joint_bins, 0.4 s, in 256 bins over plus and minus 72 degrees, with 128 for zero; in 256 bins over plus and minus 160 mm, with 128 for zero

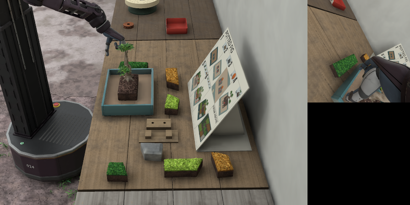R joints 91 39 -124 102 40 -45 59, 535 -139 117, 6 -25 -97, 87 48 -7, 45, tips 13 -1 104, 13 79 105, 5 36 63, -8 34 56, -18 33 50. Torso joints 722. Base. Camera 1196 -1496 957, -28 76 -59, 94 33 -2

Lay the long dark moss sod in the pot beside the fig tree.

126 128 124 131 97 139 114 143 128 128 128 128 128 128 128 128 128 128 128 128 128 128 128 125 128 128 128
